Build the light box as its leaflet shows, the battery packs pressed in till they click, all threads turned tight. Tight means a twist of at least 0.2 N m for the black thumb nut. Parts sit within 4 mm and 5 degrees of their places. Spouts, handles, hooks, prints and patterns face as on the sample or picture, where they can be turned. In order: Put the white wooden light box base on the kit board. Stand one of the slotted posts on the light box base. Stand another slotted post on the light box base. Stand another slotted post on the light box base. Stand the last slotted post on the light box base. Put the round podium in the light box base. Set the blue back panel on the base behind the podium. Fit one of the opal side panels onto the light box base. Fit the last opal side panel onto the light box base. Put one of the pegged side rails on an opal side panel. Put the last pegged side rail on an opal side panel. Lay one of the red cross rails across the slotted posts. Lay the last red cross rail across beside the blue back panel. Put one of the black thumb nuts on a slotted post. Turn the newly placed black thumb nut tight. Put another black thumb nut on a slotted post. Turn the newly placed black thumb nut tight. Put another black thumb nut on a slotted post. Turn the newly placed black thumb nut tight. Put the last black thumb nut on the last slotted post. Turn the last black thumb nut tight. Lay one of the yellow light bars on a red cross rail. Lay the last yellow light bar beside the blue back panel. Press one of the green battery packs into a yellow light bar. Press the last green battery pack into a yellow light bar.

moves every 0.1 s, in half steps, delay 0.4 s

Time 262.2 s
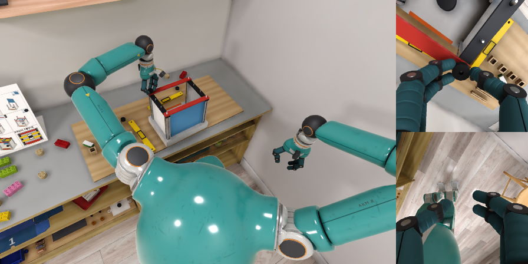C553 R601686354501600502593500462031t500475645i512523647m488523647e633599291 L459686448500600500467500406021t500520645i512482647m488482646e414633388

L502500501500380500500i500498500
L501500503500382500500
L501500503500382500500
L501500503502382501500e503492499
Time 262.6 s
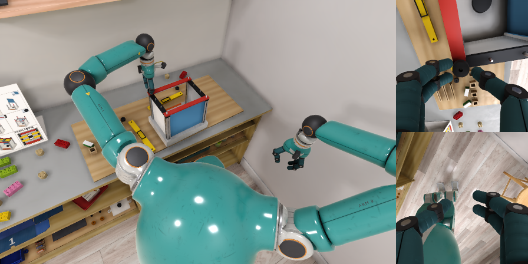C553 R601686354501600503593500462031t500475645i512523647m488523647e633599291 L459684448499600501535501406026t500522645i512479647m488479646e415630388

L499500502502382501500
L499498502500380500500
L499500502500380500500
L499500502500382500500
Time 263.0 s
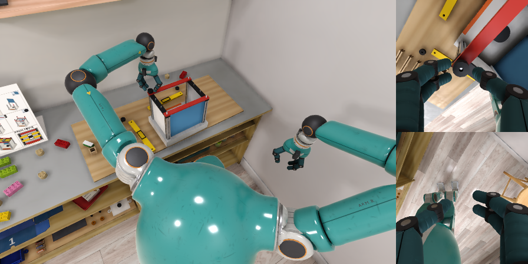C553 R601686354501600502593500462031t500475645i512523647m488523647e633599291 L460683449499600500594501467030t500524645i512477647m488477646e416630389

L497500501502382501500e501490498
L497498501502380501500
L497500501500380500500
L497498501500382500500
